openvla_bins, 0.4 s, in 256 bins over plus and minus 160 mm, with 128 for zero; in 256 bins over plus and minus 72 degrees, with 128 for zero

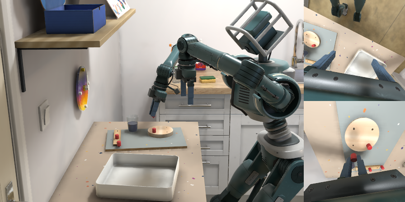R 3 58 2089, -27 94 19, 28 27 -92, 16. L 137 -15 1725, 2 96 29, 15 28 -95, 110. Base. Camera 766, -2 -96 -29

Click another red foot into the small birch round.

129 147 134 128 128 128 1 128 128 128 128 128 128 255 128 128 128
